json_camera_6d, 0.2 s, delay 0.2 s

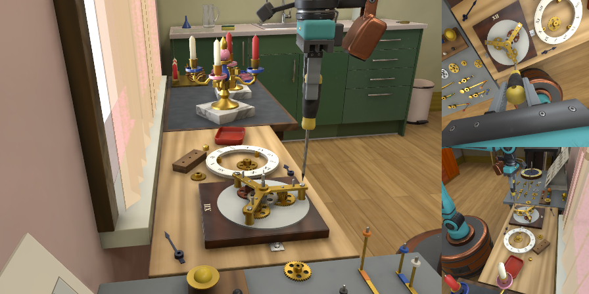R 160 -103 657, 3 92 39, 8 -39 92, 31. Camera 417, -3 -92 -39
{"arm": {"position": [0.160, -0.103, 0.657], "rotation": [-0.996, -0.009, 0.088, 0.085, -0.389, 0.918], "gripper": 0.031}}

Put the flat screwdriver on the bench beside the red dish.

{"arm": {"position": [0.156, -0.140, 0.698], "rotation": [-0.801, -0.214, 0.559, 0.598, -0.327, 0.732], "gripper": 0.028}}
